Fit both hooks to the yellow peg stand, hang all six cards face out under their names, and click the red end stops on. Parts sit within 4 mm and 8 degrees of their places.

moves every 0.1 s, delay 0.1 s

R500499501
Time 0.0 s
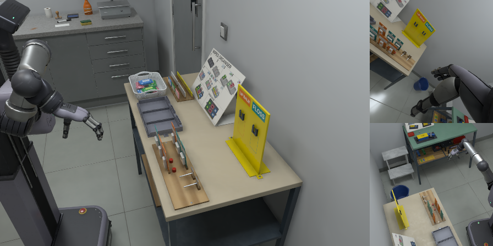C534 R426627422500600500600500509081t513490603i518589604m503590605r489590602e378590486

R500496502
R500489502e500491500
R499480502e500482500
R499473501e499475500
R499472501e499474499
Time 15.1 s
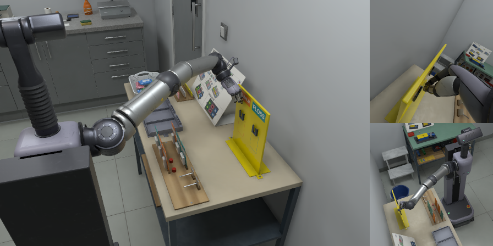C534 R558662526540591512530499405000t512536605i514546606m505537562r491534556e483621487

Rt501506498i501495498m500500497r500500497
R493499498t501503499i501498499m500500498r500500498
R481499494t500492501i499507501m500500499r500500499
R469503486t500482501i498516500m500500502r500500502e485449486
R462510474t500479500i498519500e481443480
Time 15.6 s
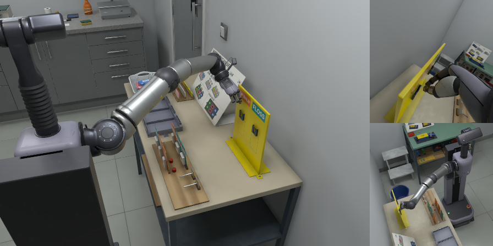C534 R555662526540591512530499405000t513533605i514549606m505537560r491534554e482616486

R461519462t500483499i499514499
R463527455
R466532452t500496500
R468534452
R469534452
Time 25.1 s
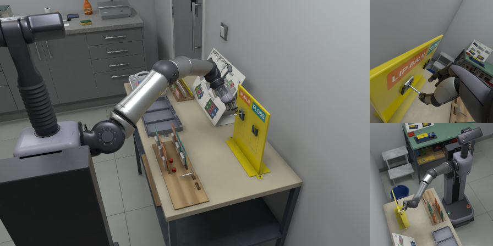C534 R551668521538592513531500405020t513517604i513562605m505536561r492534554e482605479

R458535459e487477489
R457535459498501502500e487482493
R458535459e489487495
R458535460499501502500e490490499
R459535460499501502500e490494502
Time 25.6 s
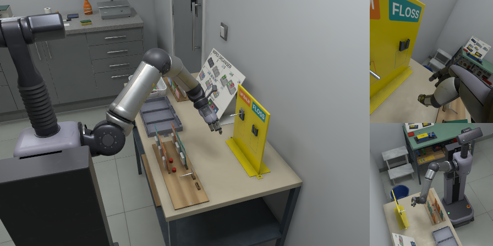C534 R533682504536592512530500405025t512513604i512565605m505536563r492534556e476594474

R458535461499501502500
R458536460499501502500
R459535461
R462534463499500502500
R468532469
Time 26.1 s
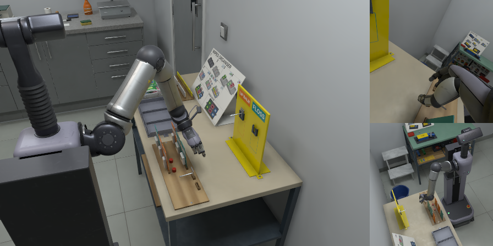C534 R514699485534593510529500404025t512513604i512565605m505536563r492534556e471593477

R479528480
R489522490500501501500
R496513497
hold
hold
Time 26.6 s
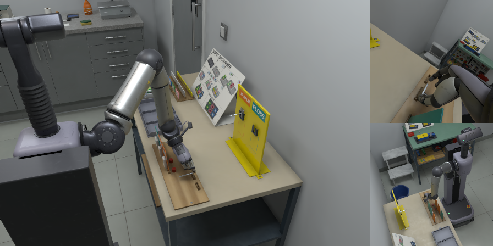C534 R505711477533594509529499404025t512513604i512565605m505536563r492534556e470599483

hold
R499502499500499500500
R499506499
R499508499
R499507499501499501500t500505500i500496500
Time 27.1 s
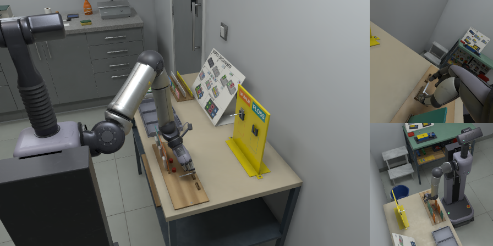C534 R505712477533594510529500404025t512513604i512565605m505536563r492534556e470600484

R499505499i500495500
Rt500505500
R499501499t500504500i500496500
Rt500504500i500496500
Ri500496500
R499498500t500501500i500499500
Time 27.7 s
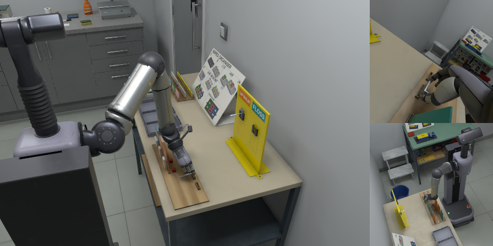C534 R505714477532594511530501405016t513519604i512560605m505536563r492534556e471602485

R499493500t501505499i501495499m500500499r500500499
R500486500t501509498i502491498m500500497r500500497
R504475501t501511498i502489498
R511466502i501489497m500500497
R520458505500500499500t501511497m500500497r500500498
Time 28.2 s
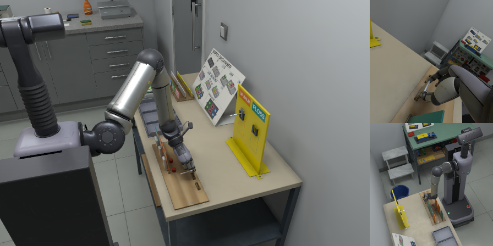C534 R506709477532594511530501405014t513520604i514558605m505536560r492534553e470598482

R529454508r500500498e498474471
R537455511m500500497r500500498e493479480
R542457512e491486489
R545459514t501511498m500500497r500500498e495492493
R546460515500500499500e498496496
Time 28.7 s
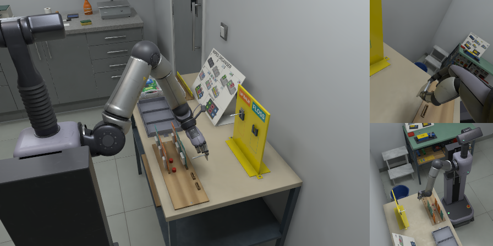C534 R521691481532594511530501405014t513521604i513558605m505537556r492534551e469588472

R546461515e505499495
R546461514m500501499r500501498
R546461514500500498500
R547461513e515508497
R546463513e514512503
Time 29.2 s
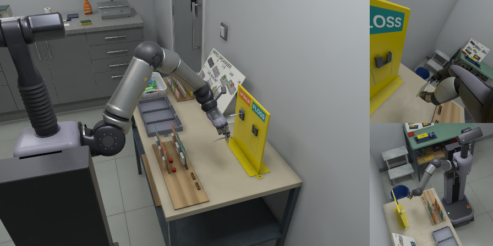C534 R541674488533594511530500405015t513520604i513558605m505537553r492535548e471587469

R546465514m500500499r500501499e517516505
R544474514
R542483513
R536493511
R529497509
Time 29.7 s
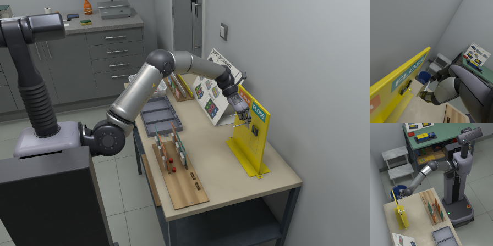C534 R561662494533594511530500405015t513520604i513558605m505537552r492536547e480594470

R517499505
R507499502
R501499500
hold
hold
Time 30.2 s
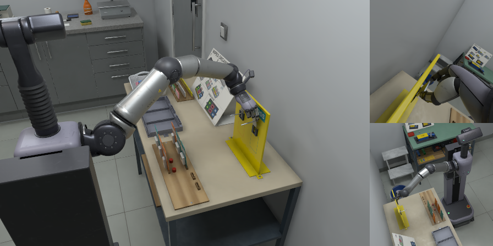C534 R567662496534593511530500405015t513520604i513558605m505537552r492536547e485601471

hold
R502501501
R504503502500500501500
R505506502
R503507501500500502500
R501508500
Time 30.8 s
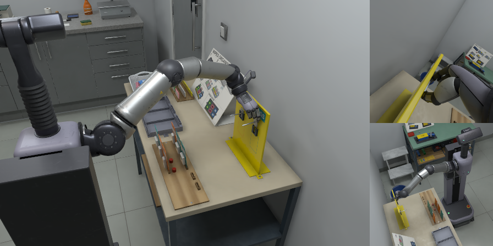C534 R569664496533594511530500405015t513520604i513558605m505537552r492536547e487603471

R500508499500500502500
R500507500500500502500
R500506500499500503500
R500504500
hold
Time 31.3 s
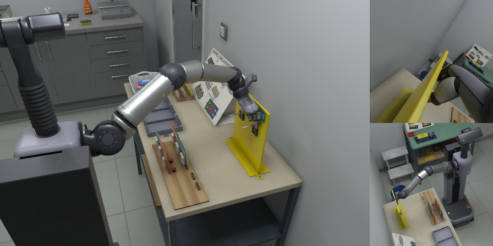C534 R569668496530595510530501405015t513520604i513558605m505537552r492536547e489606472

hold
hold
hold
R499504500500500501500
R500508500500500502500t501508498i501492498
R500508500t500503500i500497500
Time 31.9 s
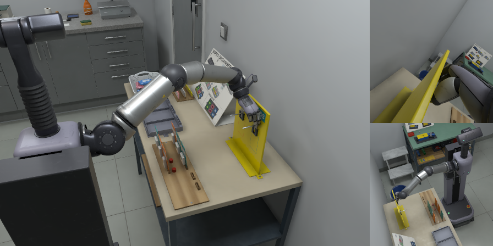C534 R569668497529595510530501405015t513520604i513558605m505537552r492536547e489607472

R499506500t500499500i500501500
Rt500498500i500502500
R496500499t500497500i500503500
R490493497t500496500i500504500
R480487495t500495500i500505500m500499504r500499504
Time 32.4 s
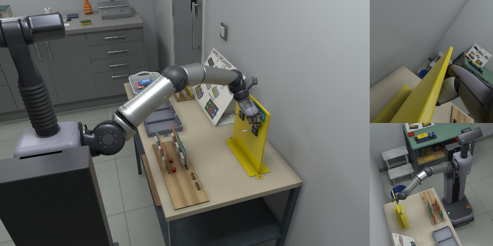C534 R569671497527596510530501405018t512518604i513561605m505537552r492536547e490608472

R468484496501500495500i500503500m500500505e473465500
R459486498502501490500m500500505r500499505e462460503
R457493502504501486500m500500505r500499505e456465510
R458500507505500483500i500501500m500500505e456475515
R462505509505500482500r500500503e456485520
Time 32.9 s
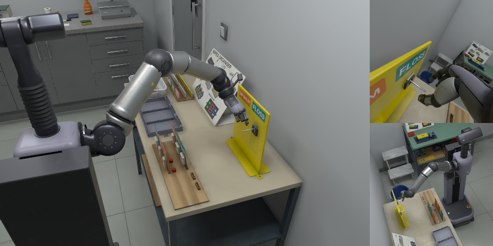C534 R557666496537592512530500405025t512513604i513565605m505537559r492534553e478594472

R465506510505500483500m500500502e457492522
R470505508504500486500
R477504506503500489500
R486502503
R494501501501500497500
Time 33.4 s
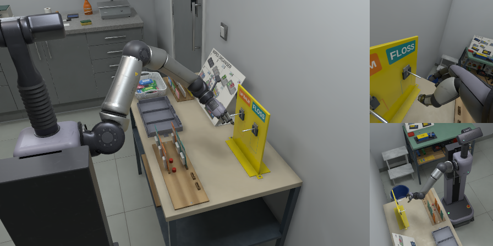C534 R543668500558579518530500405025t512513604i513566605m505537562r492534555e460590481

hold
hold
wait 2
Rt500497501i501504501m500500504
Rt500490501i503511502m499504519
Rt500483500i504515501m499522536
